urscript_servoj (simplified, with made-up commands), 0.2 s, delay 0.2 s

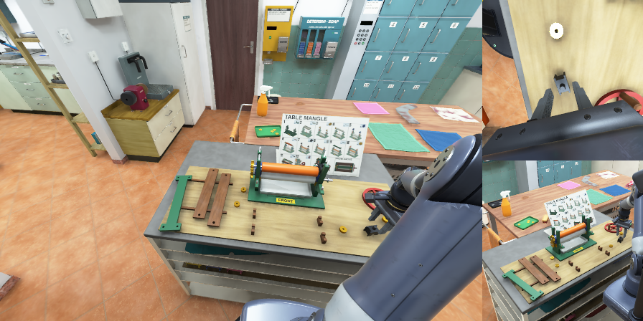R joints 36 35 88 0 56 38, 426 -267 65, 0 -1 -100, 96 27 0, 40. Torso joints 488. Base. Camera 24 164 662, 75 10 -66, 14 -99 0
servoj([0.6305, 0.6172, 1.5340, -0.0021, 0.9835, 0.6665])
rq_move(162)
set_torso([0.488])
set_base([0.000, 0.000, 0.0000])

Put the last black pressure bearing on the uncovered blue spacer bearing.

servoj([0.6318, 0.6588, 1.5532, -0.0020, 0.9213, 0.6653])
